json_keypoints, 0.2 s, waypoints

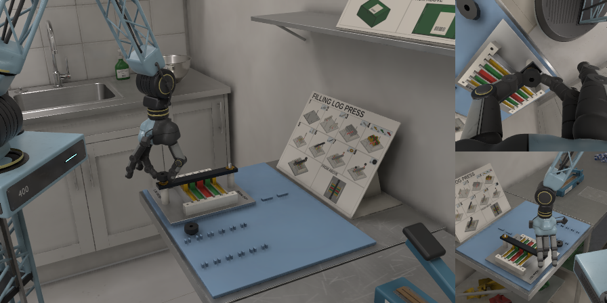R 380 285 923, -4 2 -100, -99 10 4, 31, tips 0 -28 175, 30 97 176, 0 27 177, -30 95 176. Camera 896 -880 1489, -24 90 -37, 97 24 -4
{"arm": {"points": [384.6, 282.4, 1043.2, 405.7, 282.3, 922.4, 354.7, 287.2, 924.3], "thumb": [0.0, -27.6, 175.5], "index": [30.3, 97.3, 175.6], "middle": [0.0, 27.0, 177.3], "ring": [-30.3, 95.0, 176.2]}}

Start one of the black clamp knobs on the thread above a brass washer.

{"arm": {"points": [382.8, 280.0, 1042.3, 395.5, 274.5, 921.7, 364.6, 294.3, 923.1], "thumb": [0.0, -14.8, 171.6], "index": [30.3, 97.6, 175.4], "middle": [0.0, 7.2, 170.6], "ring": [-30.3, 96.0, 175.8]}}
